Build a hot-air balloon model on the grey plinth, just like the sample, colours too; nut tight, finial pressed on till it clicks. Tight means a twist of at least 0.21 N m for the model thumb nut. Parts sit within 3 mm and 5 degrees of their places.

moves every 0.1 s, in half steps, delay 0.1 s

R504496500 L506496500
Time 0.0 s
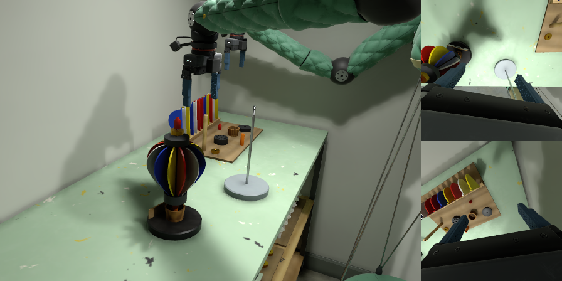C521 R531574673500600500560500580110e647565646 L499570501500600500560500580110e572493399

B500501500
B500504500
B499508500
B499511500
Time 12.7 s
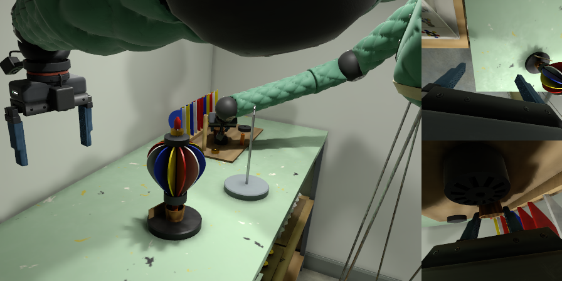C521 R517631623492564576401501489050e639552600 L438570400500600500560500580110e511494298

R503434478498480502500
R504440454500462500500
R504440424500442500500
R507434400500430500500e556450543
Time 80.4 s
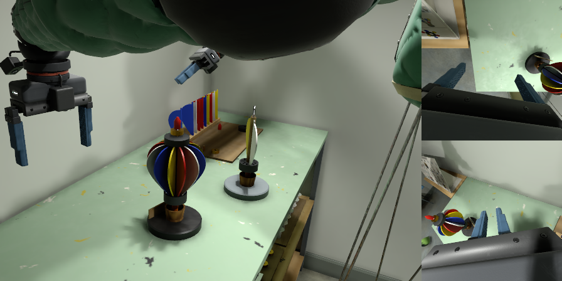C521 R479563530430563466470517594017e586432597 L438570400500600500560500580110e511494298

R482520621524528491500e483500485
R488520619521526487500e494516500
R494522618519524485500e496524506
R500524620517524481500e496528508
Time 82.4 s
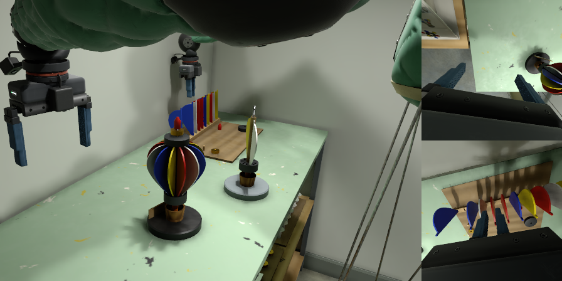C521 R486598626507600497538500592017e595484609 L438570400501600500560500580110e511493298

hold
R502498502
R500498502
hold
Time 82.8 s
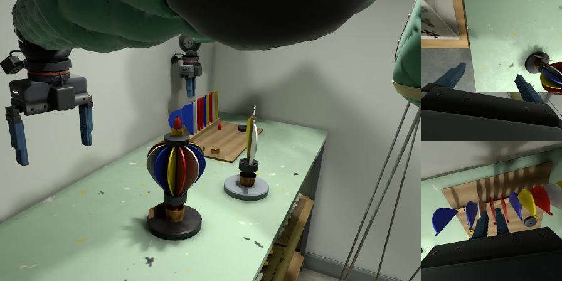C521 R486598626507600497538500592017e595484609 L438570401501600500560500580110e511493298

hold
hold
hold
hold
R504514500
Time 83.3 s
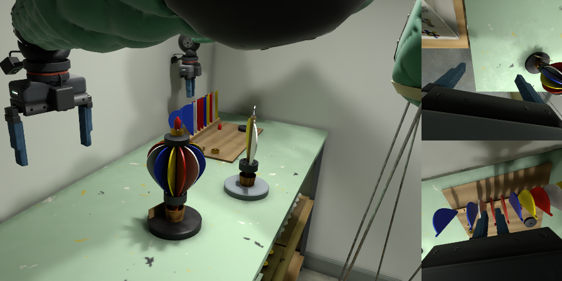C521 R486598626507600497538500592017e595484609 L438570400501600500560500580110e511493298

R506532500
R508544498
R506540500
R506538498e472540471
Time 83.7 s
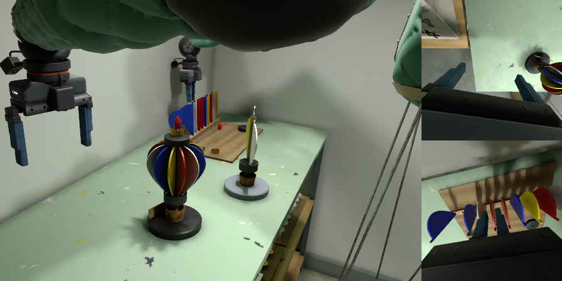C521 R486604626507600497538500592017e594488608 L438570400501600500560500580110e511493298

R506534498
R506518498
R504504500
hold
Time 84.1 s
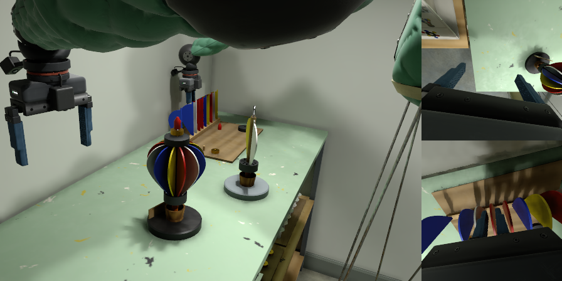C521 R487611626507600497538500592017e593493606 L438570400501600500560500580110e511493298

R504496500500500500483
hold
hold
hold
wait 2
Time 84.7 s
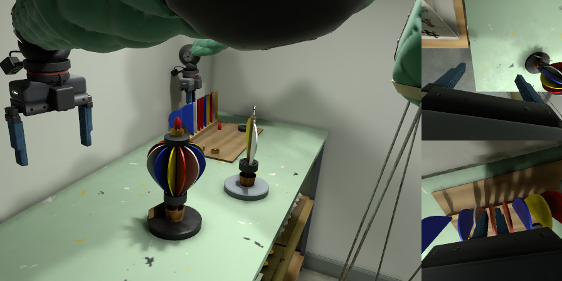C521 R487611626507600497538500592004e593493606 L438570400501600500560500580110e511493298

hold
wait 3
R506496500
hold
hold
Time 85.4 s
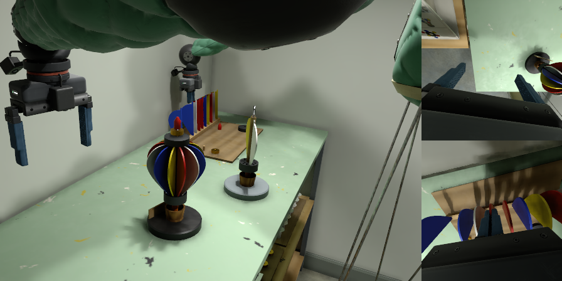C521 R487611626506600497538500592003e593492606 L438570400501600500560500580110e511493298

hold
R504484500
R502470500
R502456500
R502454500
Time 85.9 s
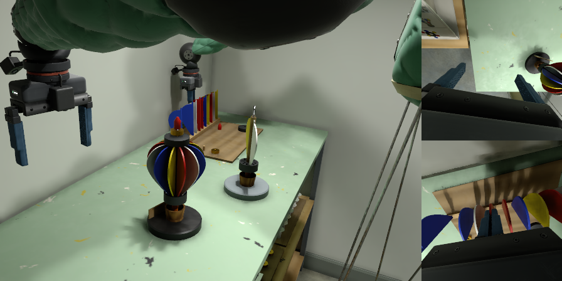C521 R487609626506600497538500592003e594491607 L438570400501600500560500580110e511493298

R508450500e496482498
R520444497500502500500e506472508
R545442482500504500500e529456522
R570442460500506500500e550444533
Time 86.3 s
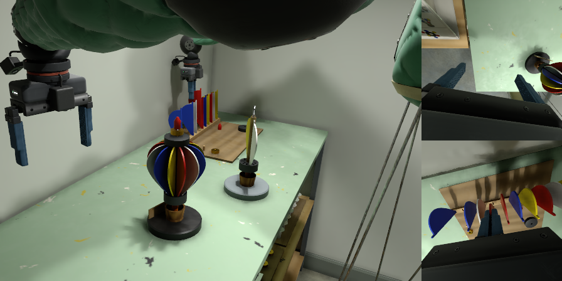C521 R488599625506600498539500592003e597484610 L438570400501600500560500580110e511493298

R576446432500512502500e550444531
R567446408500516502500e541452524
R556450389500518500500e523456511
R546458381498520500500e510464503
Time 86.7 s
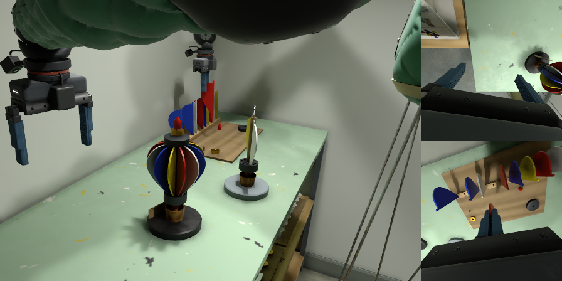C521 R501588613504600498545499589003e610469619 L438570400500600500560500580110e511492298

R532460380498522500500e496468496
R527462376500522502500e485466491
R525466376500522502500e473474485
R523468377500522502500e467478482
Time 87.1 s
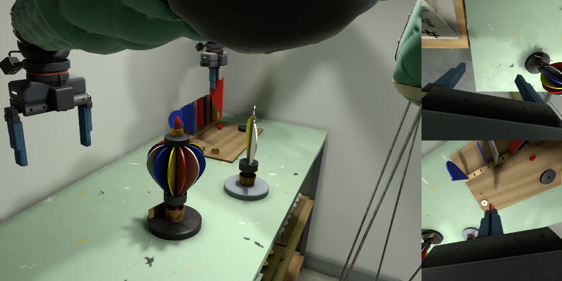C521 R509580588503600498558500581003e613459619 L438570400501600500560500580110e511494298

R523468375500522502500e461478478
R523472371500522500500e455482474
R525478372500522500500e448486471
R525486374502520502500e446490469
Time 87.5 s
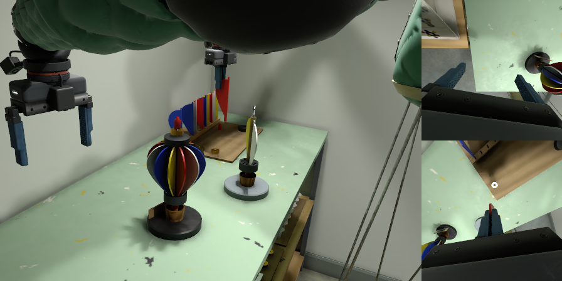C521 R513574562502600498571500571003e608452616 L438570400500600500560500580110e511494298

R531498374502520502500e440498465
R536510378500518502500e438510463
R538532396500512500500e438524463
R542552420500508500500e446540469
